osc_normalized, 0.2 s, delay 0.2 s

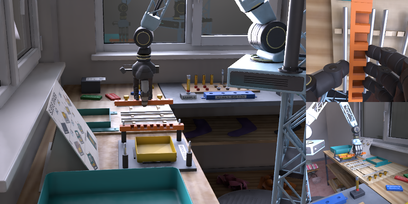R 533 245 136, 2 -4 -100, 50 -86 4, 20, tips 0 -23 175, 30 21 177, 0 21 177, -30 21 178. Base. Camera -197 1828 627, 38 -88 -28, -92 -40 0

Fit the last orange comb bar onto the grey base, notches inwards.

[-0.147, 0.320, 0.006, 0.000, 0.000, 0.000, 0.93, 0.000, 0.000, 0.000, 0.000, 0.000, 0.000, 0.000, 0.000, 0.000, 0.000, 0.000, 0.000, 0.000, 0.000, 0.000]
